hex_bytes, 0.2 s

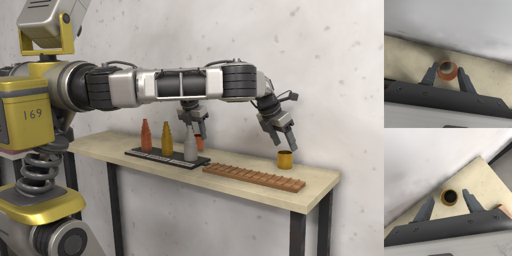R 286 314 1087, 40 89 20, 45 0 -90, 69. L 9 330 1312, 18 96 23, 78 0 -62, 47. Base. Camera 393, -1 22 97, 100 4 0

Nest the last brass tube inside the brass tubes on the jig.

8008008008008008006078687FD6AB800800800AA5800800800
